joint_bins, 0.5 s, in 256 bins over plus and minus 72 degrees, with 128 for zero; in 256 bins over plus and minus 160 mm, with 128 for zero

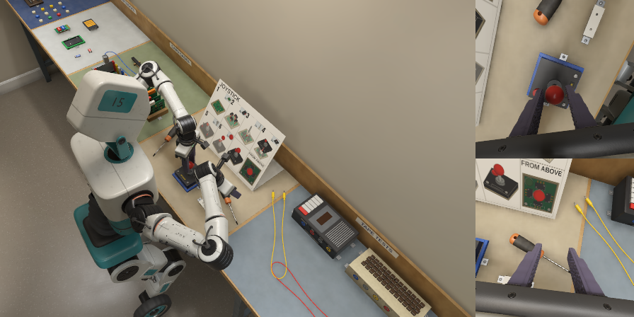R joints 141 63 -121 139 -91 75 62, 403 -236 132, 47 1 -88, 18 -98 8, 50. L joints 110 12 -92 108 -71 86 39, 331 -12 92, -1 0 -100, -83 -56 0, 42. Torso joints 288. Base. Camera -99 -915 1483, 36 48 -80, 83 -55 5

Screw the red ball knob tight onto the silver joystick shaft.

128 128 128 128 128 128 128 99 139 127 117 128 136 117 228 85 128 128 128 128
